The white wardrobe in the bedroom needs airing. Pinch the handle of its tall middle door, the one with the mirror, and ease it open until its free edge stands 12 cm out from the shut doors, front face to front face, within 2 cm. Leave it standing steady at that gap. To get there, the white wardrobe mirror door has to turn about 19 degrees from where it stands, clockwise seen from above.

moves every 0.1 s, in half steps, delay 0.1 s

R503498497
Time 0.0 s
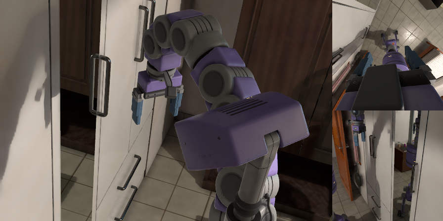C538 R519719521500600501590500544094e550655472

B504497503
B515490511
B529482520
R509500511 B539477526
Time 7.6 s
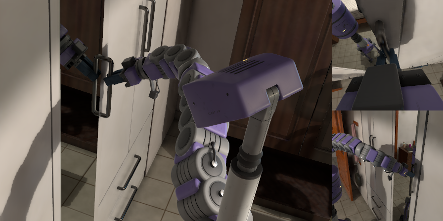C538 R485761615423557530536500593015e548710541

R549498469497516497500
R552498467497516497500
R549498464497516497500
R543498464497514497500
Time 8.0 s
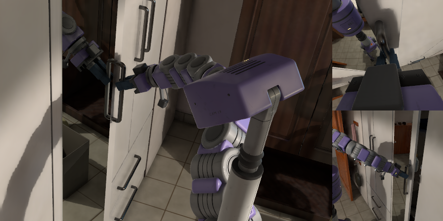C538 R496760610428556541549499587015e562702535

R539498465497512497500
R531498468497510497500
R524498473497508497500
R514498480497504497500
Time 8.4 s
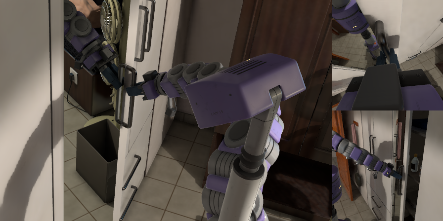C538 R504760604434557549559499581015e573698528

R505498486
R500498492
hold
hold
R498498493497500500523
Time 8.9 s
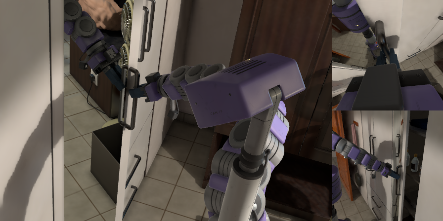C538 R506760602435557550560499580015e576696527

hold
hold
R499498499
hold
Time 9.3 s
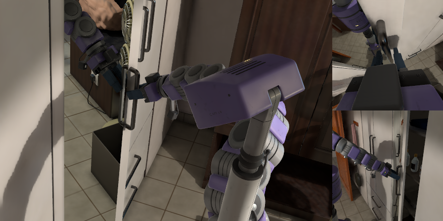C538 R505761602434558549560500580038e576696527

hold
R510490490501500499540
R526480478501500499540
R546468464500500500540
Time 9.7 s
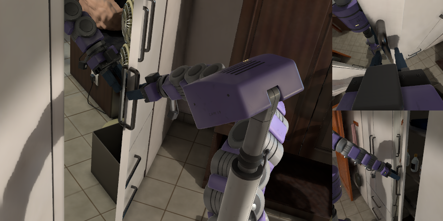C538 R506760601435558549560500580043e577695526

R563456449499498501540
R574448444499498501533
R575452442
R564456454
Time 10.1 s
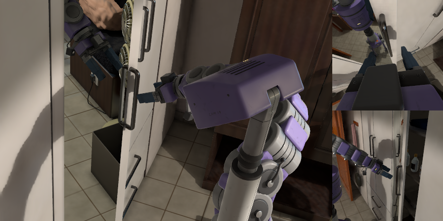C538 R518753592435558549560500580079e589688517

R546468464
R525480477
R511488488
hold
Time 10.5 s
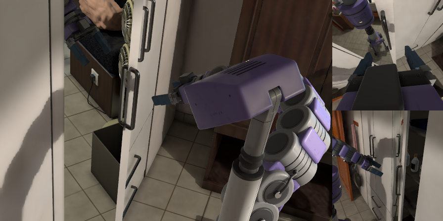C538 R529746584434558549560500580094e598683507

hold
hold
hold
hold
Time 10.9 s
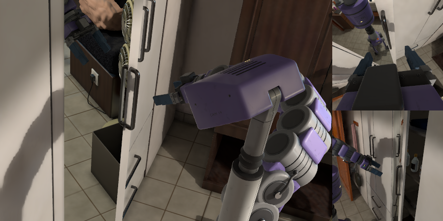C538 R530746584434558548560501580094e599683507

hold
hold
hold
hold
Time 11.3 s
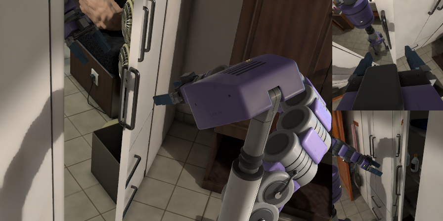C538 R530746584434558548560501580094e599683507

hold
hold
hold
hold
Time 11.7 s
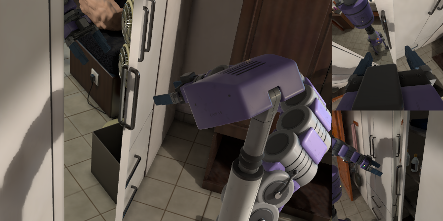C538 R530746584434558548560501580094e599683507

done
